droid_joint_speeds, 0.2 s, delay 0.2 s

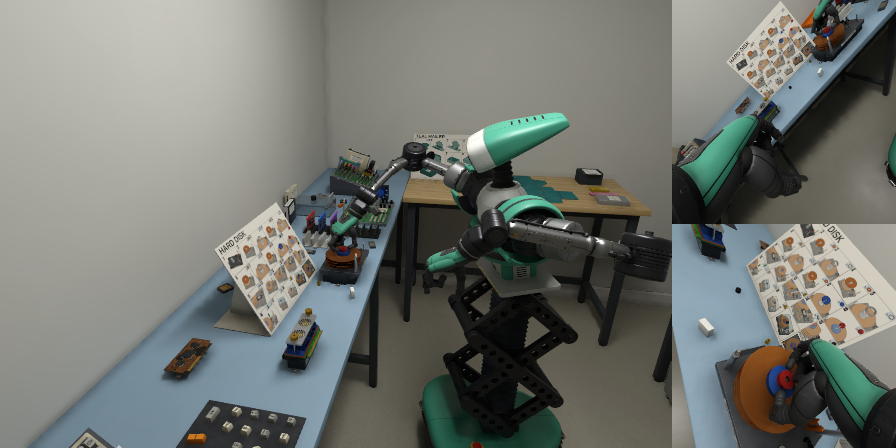R joints 122 47 -120 107 77 -45 45, 554 -121 92, 0 0 -100, 92 39 0, 21, tips 17 22 107, 17 72 107, 6 43 74, -10 39 65, -21 39 59. L joints 81 121 -55 125 123 -67 -23, 331 399 221, -1 0 -100, -86 50 1, 38, tips 15 -10 125, 15 -83 126, 6 -43 74, -10 -40 66, -22 -39 59. Torso joints 234. Base. Camera 591 1297 762, -1 -93 -37, -100 2 -2

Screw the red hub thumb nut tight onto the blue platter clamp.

[-0.71, -0.02, 0.86, -0.65, 1.25, -0.62, -2.68, 0.78, 0.000, 0.000, 0.000, 0.000, 0.000, 0.000, 0.000, 0.000, 0.000, 0.000, 0.000, 0.000, 0.000, 0.000, 0.000, 0.01, 0.00, 0.01, 0.00, 0.01, -0.01, 0.00, 0.60, 0.000, 0.000, 0.000, 0.000, 0.000, 0.000, 0.000, 0.000, 0.000, 0.000, 0.000, 0.000, 0.000, 0.000, 0.000, -0.004, 0.000, 0.000, 0.00]
